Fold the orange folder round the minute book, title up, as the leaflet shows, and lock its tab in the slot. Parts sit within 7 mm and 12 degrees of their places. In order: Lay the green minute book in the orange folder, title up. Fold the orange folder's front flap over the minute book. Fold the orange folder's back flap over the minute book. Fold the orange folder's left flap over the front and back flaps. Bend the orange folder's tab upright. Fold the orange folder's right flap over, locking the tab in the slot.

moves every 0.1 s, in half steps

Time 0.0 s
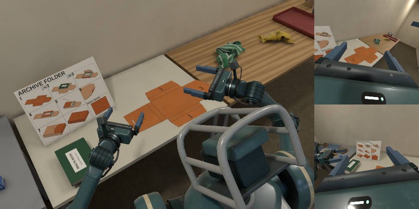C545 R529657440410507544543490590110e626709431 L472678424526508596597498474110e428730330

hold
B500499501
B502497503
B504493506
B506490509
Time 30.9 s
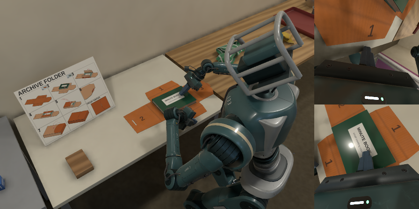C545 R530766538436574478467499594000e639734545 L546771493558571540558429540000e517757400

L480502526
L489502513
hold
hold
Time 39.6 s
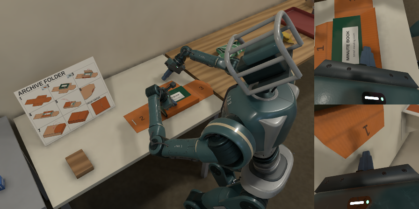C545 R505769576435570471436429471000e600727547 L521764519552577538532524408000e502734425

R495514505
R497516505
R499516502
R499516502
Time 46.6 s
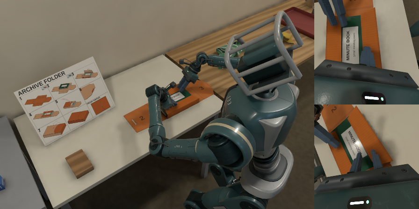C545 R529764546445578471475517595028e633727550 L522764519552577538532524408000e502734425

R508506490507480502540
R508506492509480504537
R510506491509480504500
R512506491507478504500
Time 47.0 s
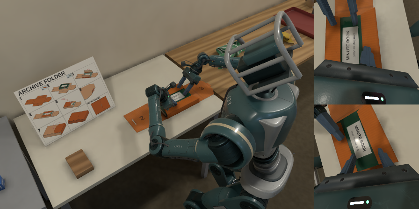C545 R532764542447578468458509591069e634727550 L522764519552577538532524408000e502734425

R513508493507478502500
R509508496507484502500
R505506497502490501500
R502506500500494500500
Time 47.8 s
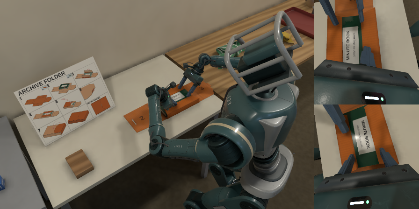C545 R534765541449578465448504585074e636726550 L522764519552577538532524408000e502734425

hold
hold
hold
R499518502502494501500
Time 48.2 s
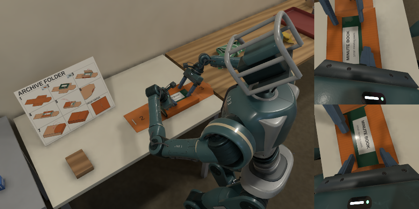C545 R534765541449579465448504585074e636726550 L522764519552577538532524408000e502734425

R502530501507490502500
R504536501504492501500
R502540500
R504540499499496496500
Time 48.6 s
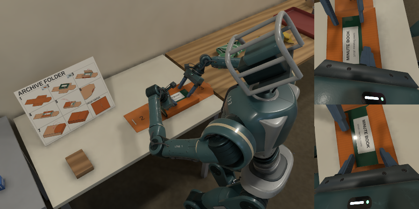C545 R534766541447577466445499583074e637727550 L522764519551577538532524408000e502734425

L498546492
hold
R502538500
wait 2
L499524494
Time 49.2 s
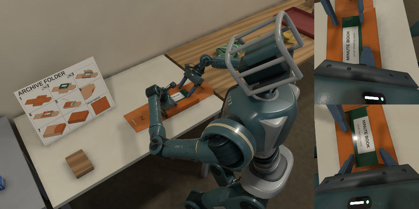C545 R534766541446577465445499583074e638727550 L522764519552577538532524408000e502734425

L499502496488496501500
L494476491482478492500
L483454482473460482500
R504536499 L467460465467444473500
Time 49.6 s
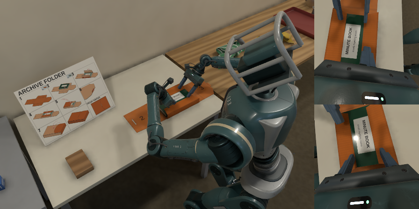C545 R534766541446577465445499583074e638727550 L519757516550578538552508415000e500733424

L452484448463434466500
L443500436462430464500
L441502434460430463500
L440504432459430461500e491516430
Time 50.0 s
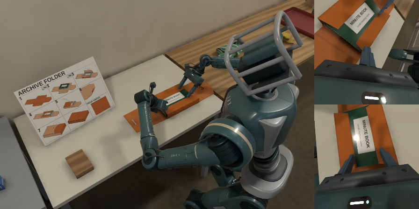C545 R534766541446577465445499583074e638727550 L507756502550575542584470454000e496735410

L440504432461432460500
L438504433461432460500
L439506435461432460500
L446512441461432458500
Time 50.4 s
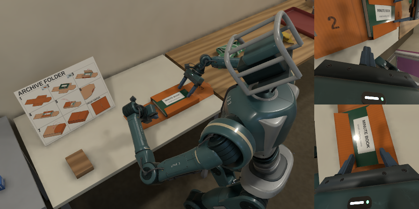C545 R534766541446577465445499583074e638726550 L496756489549573547582443502000e494737395

L452522448463434458500
L466538463466442461500
L479550481474454469500
L490544492483472482500
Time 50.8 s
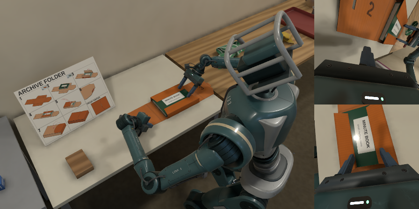C545 R534766541446577465445499583074e638726550 L489764480548571552550429550000e496739386

L496530499
L499516504
L501510504500500500500
hold
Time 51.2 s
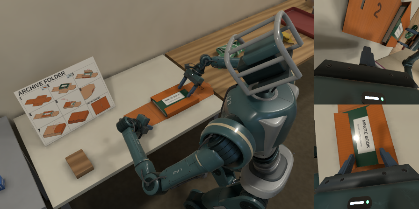C545 R534766541446577465445499583074e638726550 L489767480548571552548429552000e497740386

hold
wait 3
L495504505
hold
hold
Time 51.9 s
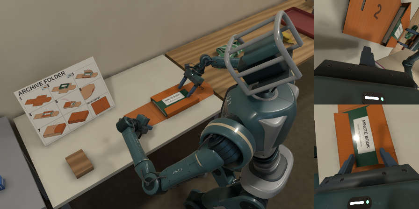C545 R534766541446577465445499583074e638726550 L488767480548571552548429552000e497740386

hold
L499506504
L499510504
L499512504500502500500
L497514505
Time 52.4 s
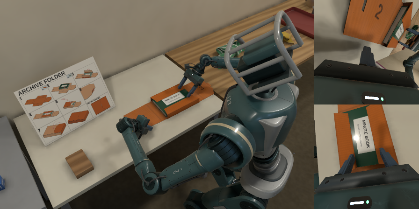C545 R534766541446577465445499583074e638726550 L489768481549571552549429551000e497740386

L498514507498502499500
L497514505498502499500
L499514504
L499514502
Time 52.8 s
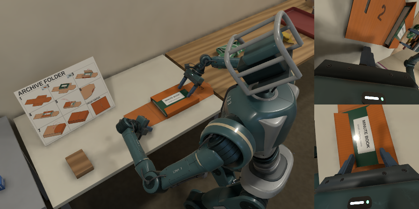C545 R534766541446577465445499583074e638726550 L488770481549571551549429551000e497741388

L499502502
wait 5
L497502505
L489502515500500500500
L481504523500500502500
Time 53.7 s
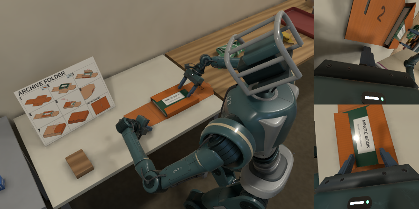C545 R534766541446577465445499583074e638726550 L488770482549571551549429551000e497740389

L484502520
L493502512
hold
hold
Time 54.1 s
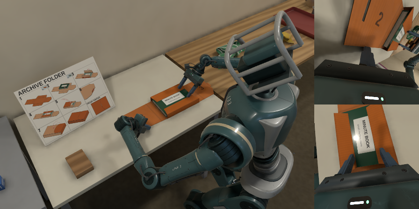C545 R534766541446577465445499583074e638726550 L486770484549571550549430551000e496740391

hold
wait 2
L496502507505504505500
L495500505511512510500
L497500505516522517500
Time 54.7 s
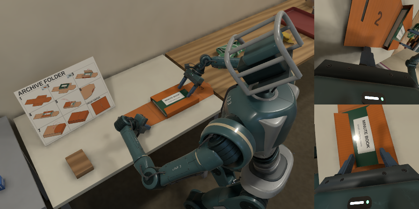C545 R534766541446577465445499584074e638726550 L486770484549571550554430547000e496739391

L497498503524532523500
L496498501532542531500
L494498501538550538500
L494500499541558541500
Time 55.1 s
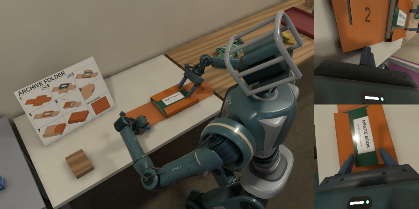C545 R534766541446577465445499584074e638726550 L486770483549571551577437513000e496739390

L492500500544562545500
L490500502547566548500
L488500503549566548500
L489498505549568548500
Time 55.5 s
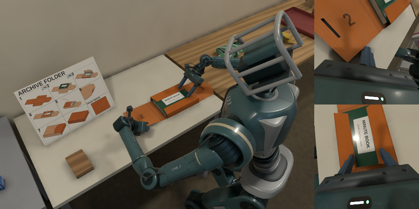C545 R534766541446577466445499584074e638726550 L485770482549571550587465464000e495738390

L489494505546564546500
L494478510538546536500
L499462513527528526500
L504452517520518522500e498496499
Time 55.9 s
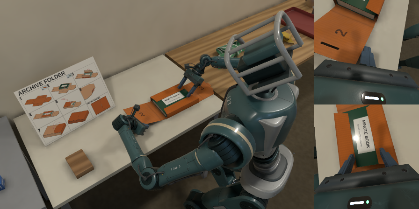C545 R534766541446577466445499584074e638726550 L484767482549571551569504428000e494737389

L509452518519518520500
L514452523522526523500
L519452526528536530500
L525452533536548538500
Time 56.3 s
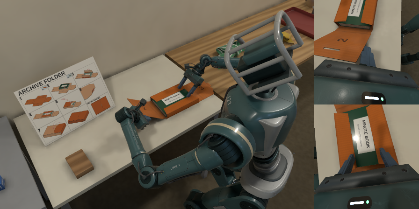C545 R534766541446577466446499584074e638726550 L487757486546571553554526420000e493735391

L531454534540558544500
L537460534540562546500
L544466535540562546500
L547472540538558544500
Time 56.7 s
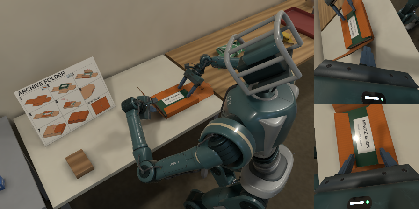C545 R534766541446577466446499584074e638726550 L494747492545571554504559419000e492733396

L545476542532550537500
L547484548
L548492552500498502500
L552500559489476488500e518510549
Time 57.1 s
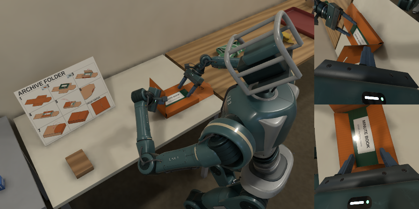C545 R534766541446577466446499584074e638726550 L504743501545571554470569434000e492733404

L550508562479462481500
L537516559473446474500
L524520556468432469500
L515526552466426463500
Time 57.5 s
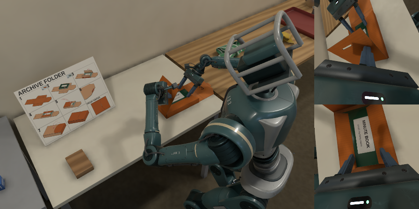C545 R534766541446577466446499584074e638726550 L514745514537574556511557418000e497734415

L512530550468424463500e533516541
L511536551472424462500
L510540549475428465500
L507544546478440470500
